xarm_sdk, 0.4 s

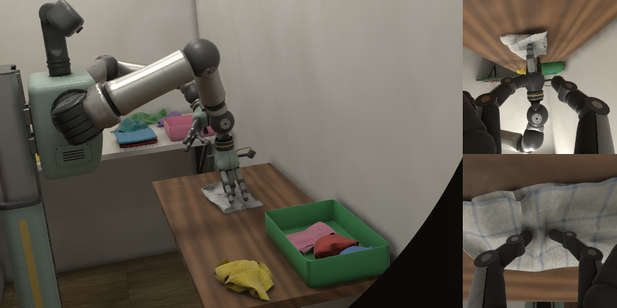R 504 -30 18, 0 2 -100, -1 -100 -2, 21, tips 0 -19 145, 23 103 129, 0 20 146, -23 103 129. L 532 190 141, 3 -83 -56, 98 -8 17, 30, tips 0 25 145, 23 -102 129, 0 -23 147, -23 -100 132. Base. Camera -3 -1859 686, 27 92 -27, 95 -30 -9
right.set_servo_cartesian([504.0, -30.1, 18.0, -178.9, -0.2, -0.6])
right.set_gripper_position(142)
right.move_thumb(0.0, -19.2, 144.7)
right.move_index(23.0, 102.6, 129.0)
right.move_middle(0.0, 19.5, 145.9)
right.move_ring(-23.0, 102.5, 128.9)
left.set_servo_cartesian([532.3, 190.4, 140.9, 162.7, 54.2, 71.1])
left.set_gripper_position(203)
left.move_thumb(0.0, 24.8, 145.1)
left.move_index(23.0, -102.4, 128.9)
left.move_middle(0.0, -23.0, 146.6)
left.move_ring(-23.0, -99.7, 131.8)
base.move(0.0, 0.0, 0.0)

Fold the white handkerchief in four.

right.set_servo_cartesian([503.3, -30.5, 14.3, -178.8, -0.1, -0.6])
right.set_gripper_position(68)
right.move_thumb(0.0, -13.4, 144.7)
right.move_middle(0.0, 13.5, 146.0)
right.move_ring(-23.0, 102.6, 128.8)
left.set_servo_cartesian([532.6, 190.4, 140.8, 162.6, 54.2, 71.1])
left.set_gripper_position(205)
left.move_thumb(0.0, 25.0, 145.1)
left.move_index(23.0, -102.5, 128.8)
left.move_middle(0.0, -23.5, 146.6)
left.move_ring(-23.0, -103.6, 127.9)
base.move(0.1, 0.1, 0.0)
